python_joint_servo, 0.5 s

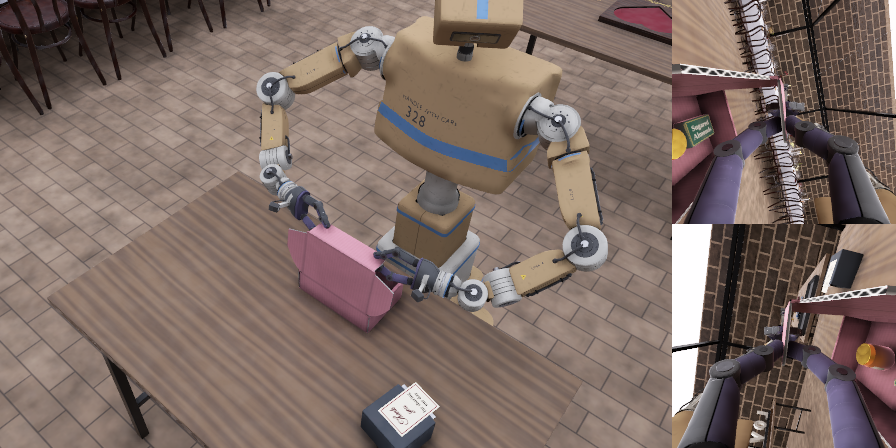R joints 58 44 -101 85 24 38 -123, 444 -83 208, 23 97 5, 18 1 -98, 0, tips 0 -6 145, 0 7 145. L joints 54 45 -93 87 16 38 -127, 442 84 207, 25 -97 4, -17 0 99, 0, tips 0 7 146, 0 -7 146. Torso joints 545. Base. Camera 1274 591 1282, -56 -43 -71, -64 77 3
right.servo_j([1.020, 0.769, -1.761, 1.485, 0.415, 0.664, -2.148])
right.gripper.move(0.000)
right.move_thumb(0.000, -0.006, 0.145)
right.move_index(0.000, 0.007, 0.145)
left.servo_j([0.946, 0.792, -1.621, 1.519, 0.281, 0.655, -2.218])
left.gripper.move(0.000)
left.move_thumb(0.000, 0.007, 0.146)
left.move_index(0.000, -0.007, 0.146)
torso.move(0.545)
base.move(0.000, 0.000, 0.000)

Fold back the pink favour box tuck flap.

right.servo_j([1.162, 0.833, -1.751, 1.605, 0.203, 0.561, -1.656])
right.move_thumb(0.000, 0.001, 0.142)
right.move_index(0.000, -0.003, 0.141)
left.servo_j([1.047, 0.852, -1.552, 1.627, 0.043, 0.552, -1.737])
left.move_thumb(0.000, -0.001, 0.142)
left.move_index(0.000, 0.004, 0.141)
